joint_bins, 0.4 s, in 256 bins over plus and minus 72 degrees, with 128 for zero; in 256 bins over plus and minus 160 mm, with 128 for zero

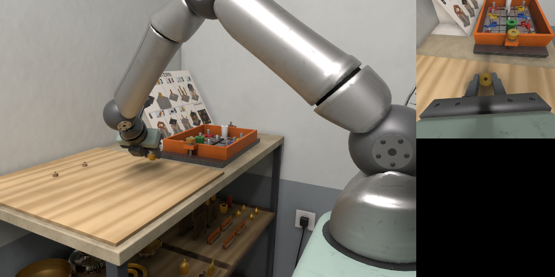R joints -3 46 -8 94 -66 47 -55, 639 -194 50, 17 -75 -64, -97 -23 0, 28. Torso joints 475. Base. Camera 52 559 328, 46 -86 -24, -88 -47 1

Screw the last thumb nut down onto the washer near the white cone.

141 120 126 127 129 122 111 0 128 128 128 128
